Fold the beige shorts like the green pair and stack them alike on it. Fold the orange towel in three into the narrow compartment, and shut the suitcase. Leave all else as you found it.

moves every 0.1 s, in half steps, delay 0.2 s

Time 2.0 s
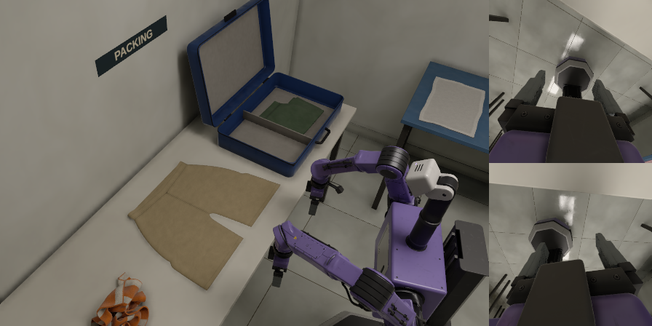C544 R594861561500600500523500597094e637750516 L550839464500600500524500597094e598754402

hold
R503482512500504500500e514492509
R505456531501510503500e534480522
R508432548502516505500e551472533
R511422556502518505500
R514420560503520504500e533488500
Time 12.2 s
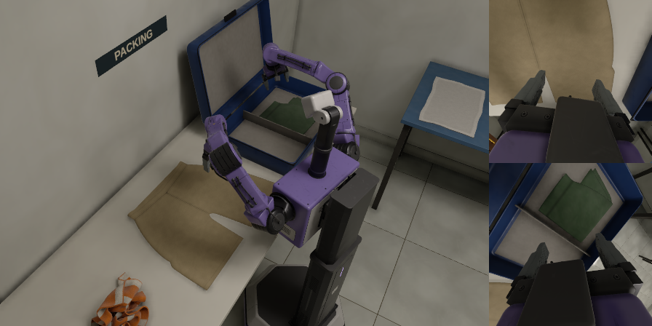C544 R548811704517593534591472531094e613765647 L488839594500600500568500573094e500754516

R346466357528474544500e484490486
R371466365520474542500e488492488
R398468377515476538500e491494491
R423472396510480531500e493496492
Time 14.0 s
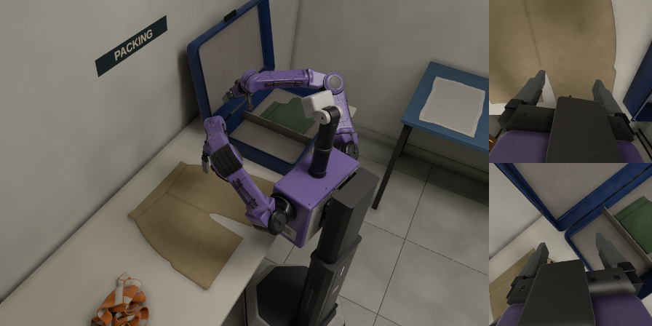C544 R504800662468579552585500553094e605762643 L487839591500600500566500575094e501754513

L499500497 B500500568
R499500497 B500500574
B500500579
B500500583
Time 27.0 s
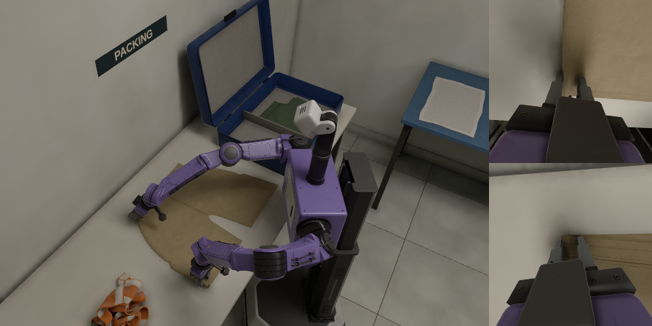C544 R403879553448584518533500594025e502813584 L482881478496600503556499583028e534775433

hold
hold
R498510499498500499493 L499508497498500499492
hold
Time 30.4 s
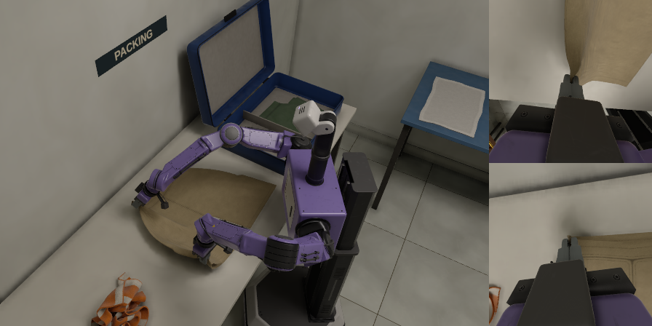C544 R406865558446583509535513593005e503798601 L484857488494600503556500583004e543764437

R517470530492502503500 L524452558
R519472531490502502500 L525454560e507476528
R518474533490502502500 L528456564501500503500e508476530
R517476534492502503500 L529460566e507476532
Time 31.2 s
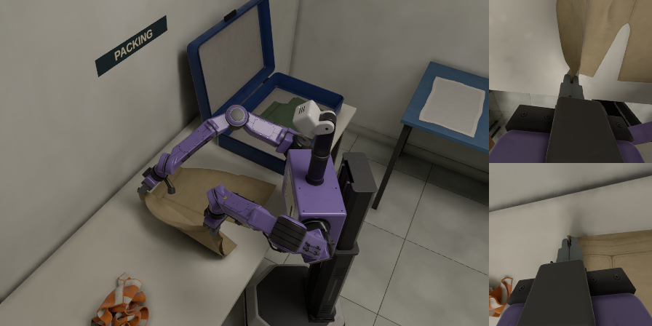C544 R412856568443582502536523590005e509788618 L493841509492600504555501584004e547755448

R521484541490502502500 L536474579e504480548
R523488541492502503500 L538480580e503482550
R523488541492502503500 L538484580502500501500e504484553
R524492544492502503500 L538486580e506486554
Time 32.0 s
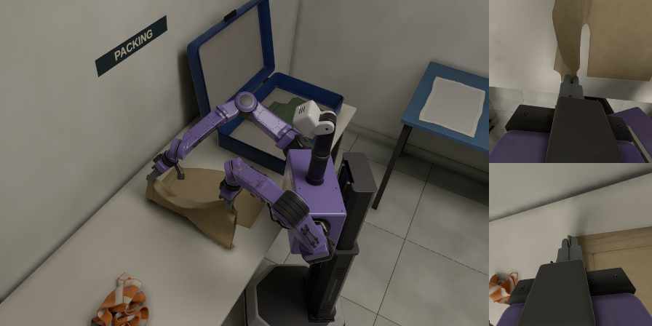C544 R420852583440579495537534586005e519786636 L506834536491599505553501585004e549749466

R521502545492502503500 L542504579495500506500e495500568
R523504546492502503500 L543508578495500506500e492504569
R520506542492502503500 L540510574496498505500e495506566
R514506526 L529508551496500503500e499504548
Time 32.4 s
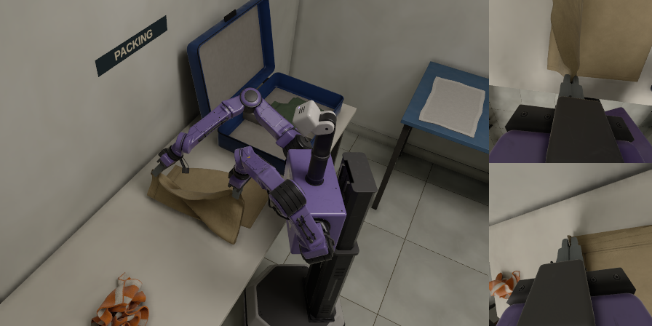C544 R424852590438578491538539584005e524788644 L513834549488599502553505585004e547749477

R507504512
L504500506
hold
hold
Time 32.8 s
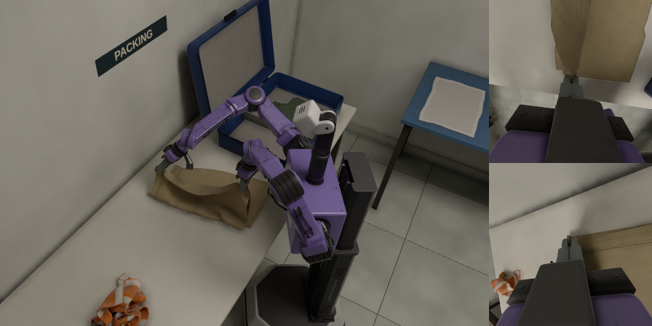C544 R426853595437577489538542582005e527789647 L518836558486599500552508585004e547750483

hold
hold
hold
hold
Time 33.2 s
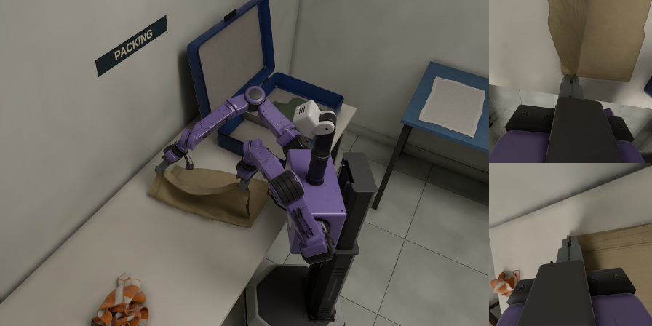C544 R426853595437577489538542583005e527789647 L518836558486599500552507585004e547750483

hold
hold
hold
hold
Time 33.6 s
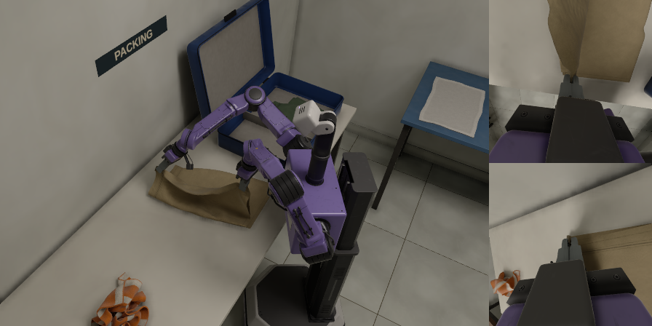C544 R426853595437577489538542583005e527789647 L518836558486599500552507585004e547750483

R500498500
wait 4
R499500497 L499500497500498500500 B500500499
R498500495 B500500497
R497500492 B500500495
R497498492498498499500 L500500496 B500500493
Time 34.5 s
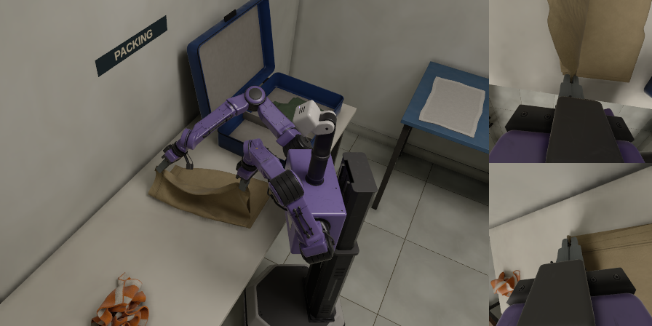C544 R426853595437577490538542582005e527789647 L518836558486599500552507585004e547750483

R496498489 L500498496500498500500 B500500491
R495498487497496501500 L499498493 B500500489
R494500480499496502500 L498498490500496500500 B500500487
R492500474 L497500488500496500500 B500500486
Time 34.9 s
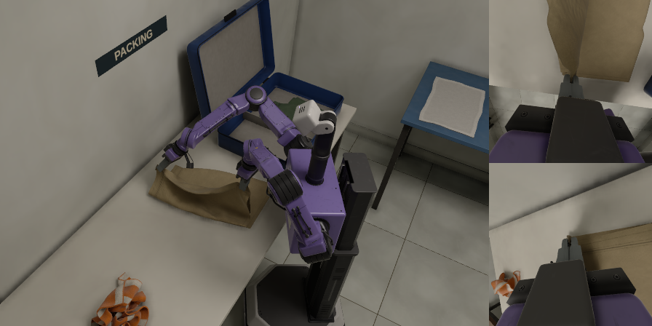C544 R427852597437577490539542582005e529789648 L518835559486599500553507584004e546749484

R490500469500496500500e483500483 L496500485500494500500 B500500484
R488500464500494500500e480504482 L497500483499494502500 B500500483
R487500461500492500500 L496500480499494502500 B500500481
R485498456500492500500 L496500480500492500500 B500500480
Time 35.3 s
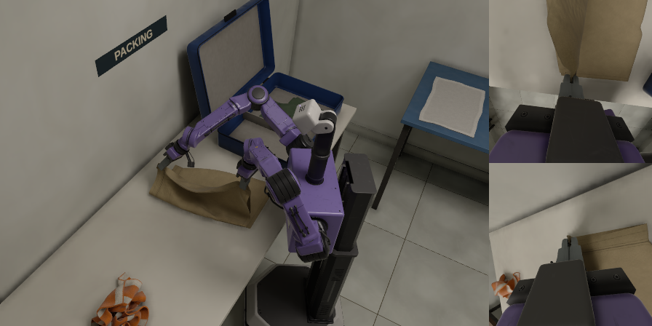C544 R428852599437577491540543581005e531788648 L518836560486599500554507584004e545749484

R484498450500492500500 L494498480500492500500 B500500478
R481498447500492500500 L493500477500490500500 B500500477
R480500444499490502500 L492500474500490500500 B500500476
R479500441499490502500 L493500472500490500500 B500500476
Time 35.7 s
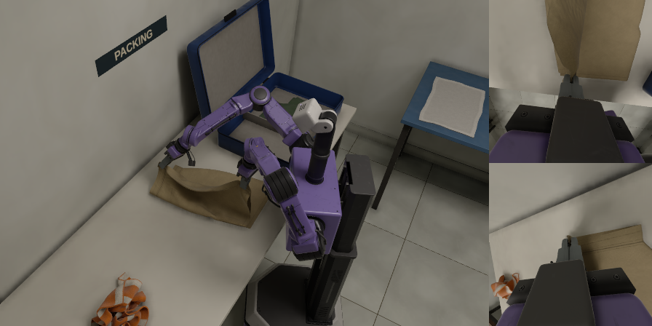C544 R428852601437577492541542581005e533788648 L519835561486599501555507583004e543748484

R480500438499490502500e469506468 L494498471500490500500 B500500475
R478498434500490500500e467508467 L492500470498490499500 B500500475
R478498434500488500500 L490500469498488499500 B500500474
R474498433500488500500 L490500469498488499500 B500500474
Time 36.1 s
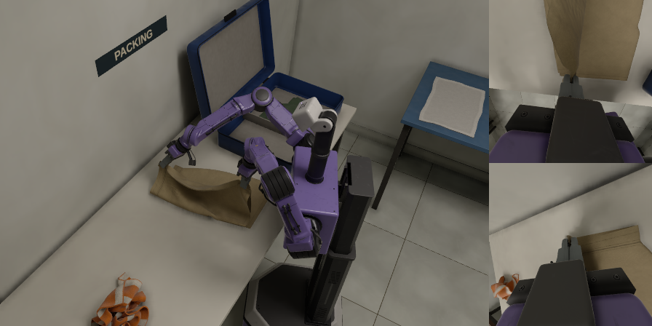C544 R429853603437577492541542580005e535788646 L519836561486599501556507583004e541748485

R474500433500488500500 L493500468499488502500 B500500473
R476500429500488500500 L493498468499488502500e504498473 B500500474
R476500429499488502500 L491498467500488500500e504500473 B500500474
R477500427497488501500 L491500467500488500500e502500472 B500500474
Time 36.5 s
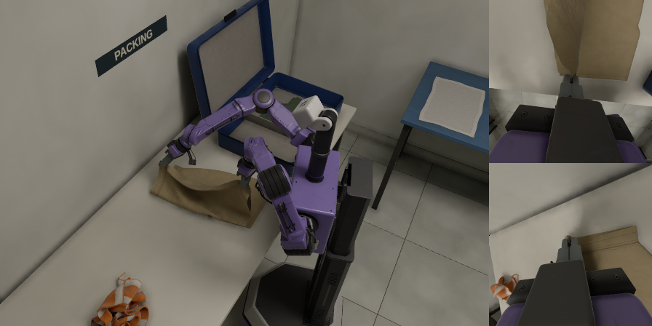C544 R429852603437577492542542581005e537789644 L519836561486599500556508582004e538747486

R473498430497488501500 L491500467500488500500 B500500474
R475498431498488499500 L491500467500488500500 B500500475
R475498431500488500500 L492498470500488500500 B500500477
R477500432500488500500e469514461 L492500470500488500500 B500500478
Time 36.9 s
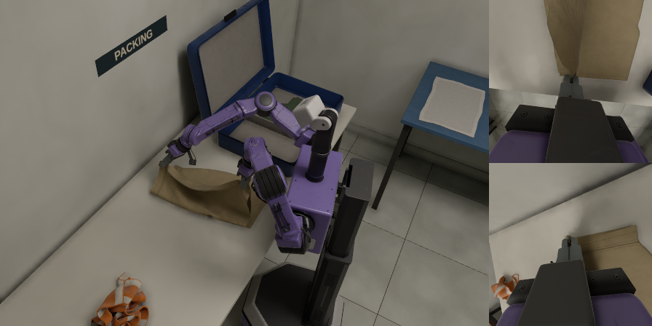C544 R429853603437577492542543580005e539791642 L519836561486599501556507582004e534746485

R477500432500490500500e471516462 L492500470500488500500 B500500478
R479500437499490502500e474516466 L491500472498490499500 B500500479
R479500441499490502500e476516467 L493500472498490499500 B500500480
R480498444499490502500 L493500472497490501500 B500500482
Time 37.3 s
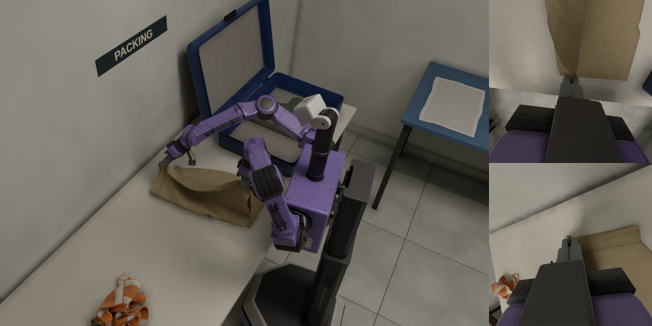C544 R429853602437577491541542580005e540794637 L519836561486599501555507583004e532745485

R481498447500490500500 L492498474499490502500 B500500484
R483498448500492500500 L493498477499492502500 B500500486
R484500453500492500500 L495500478500492500500 B500500487
R485500457500494500500 L496500480500494500500 B500500488
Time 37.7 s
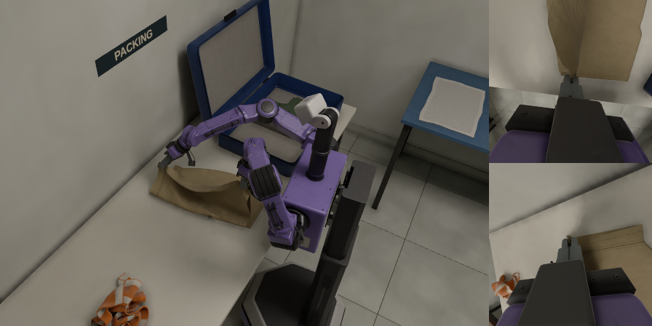C544 R428853601437577491540543581005e540796635 L518836560486599500555508583004e531745485

R487500463500494500500 L497500483500494500500 B500500490
R489498466499494502500 L496498485500494500500 B500500493
R491498472 L497500488 B500500495
R492498474499496502500 L496498489500496500500 B500500496
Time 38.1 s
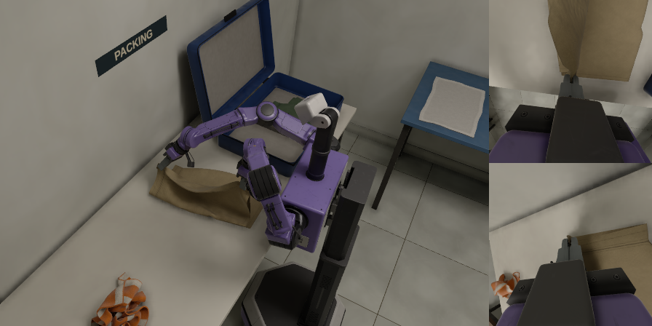C544 R427853598437577490539542582005e540797631 L518836559486599500554508584004e530745483

R493500481 L497500492
R496500485500498500500 L499500493500498500500
R496500489500498500500 L501500494500498500500
R497500492 L500500496
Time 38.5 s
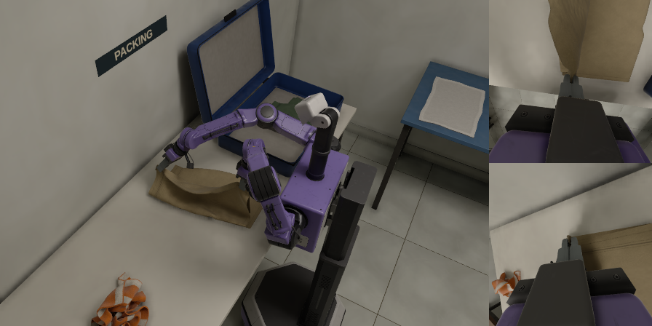C544 R427852596437577489538543582005e540798629 L518836558486599500553507585004e530745483

hold
R500500496
L500498500
hold
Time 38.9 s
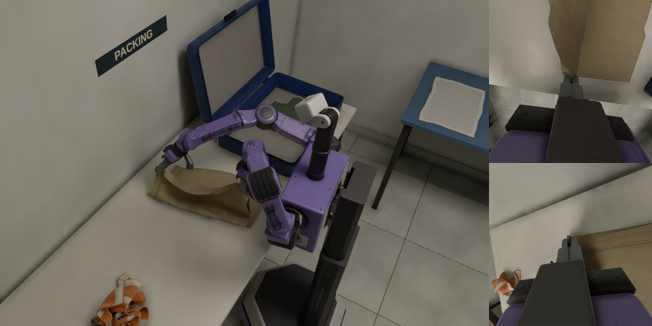C544 R426853595437577489538543582005e539798628 L518836558486599500552507585004e530745482

R501498503
hold
hold
R500500500
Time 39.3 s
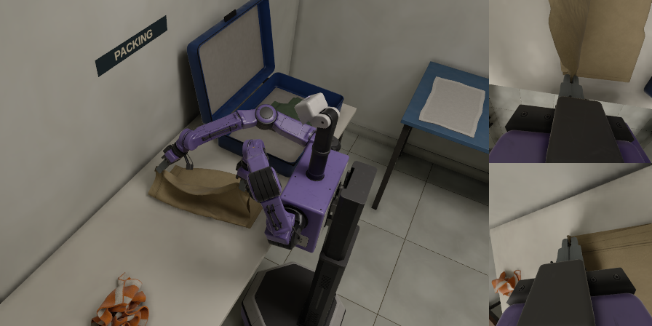C544 R426852595437577489538543582005e539798628 L518835557486599500552507585004e530745482

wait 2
Le484506497
Le450520490
Le419536484
R500500500 Le401550485
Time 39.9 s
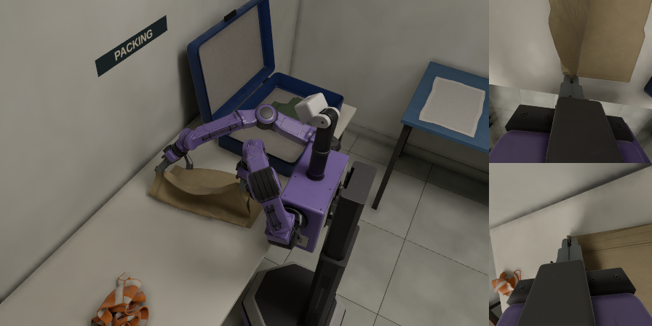C544 R426852595437577489538543582005e539798628 L518835557486599500552507585004e527746481

Le400558486
L500500500e404566493
Le409570497
Le415574502
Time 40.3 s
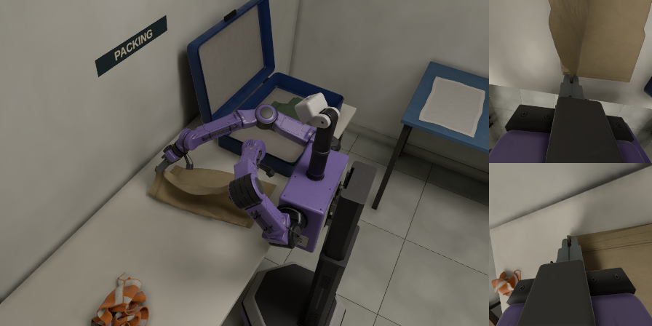C544 R426853595437577489538543582005e539798628 L517835557486599500552507585004e510755479

Le420578505
Le427582510
Le434584513
Le441586517
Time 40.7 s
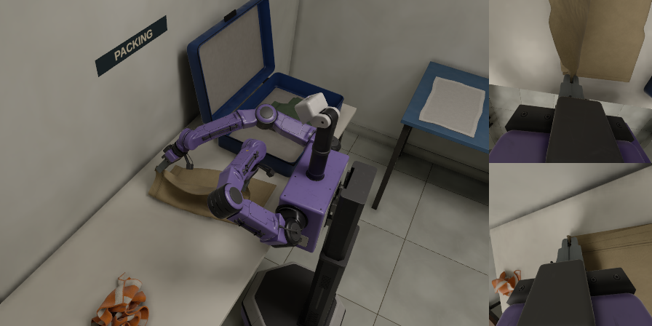C544 R426852595437577489538543582005e539798628 L518835557486599500552507585004e496769480

Le449586520
R503498504 L504500506e457578531
R508496517497502501500 L516504527498500504500e476544557
R514498531495502502500 L531508552496498505500e494508583
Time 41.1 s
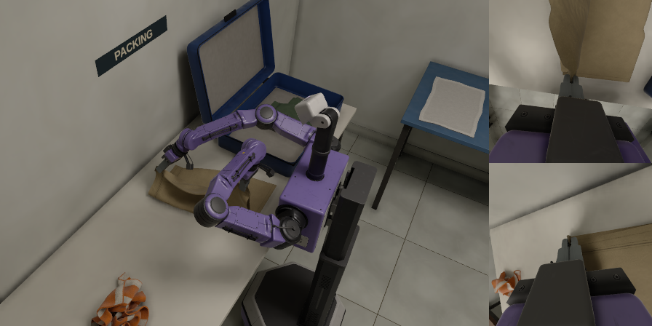C544 R426853595437577489538543582005e539798628 L518835557486599500552507585004e489780482

R521502541492502503500 L540516570495498506500e511486600
R523508541490502502500 L543520573493498506500e517484601
R522514539490502502500 L540526570495500506500e519492595
R517518534490502502500 L537530562495500506500e523496592
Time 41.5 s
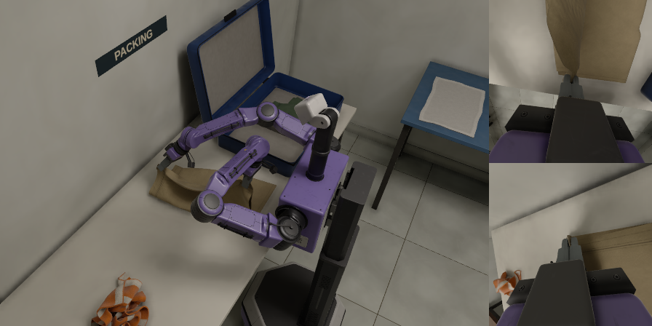C544 R429853600436576487538545581005e543797634 L522837566484599497551511585004e487784498

R515520534492500503500 L535534558496500505500e526502587
R515520534490500502500 L535536558494500504500e528504582
R515522534490502502500 L535540556493500506500e530508578
R516526532490502502500 L533542553495500506500e532512577
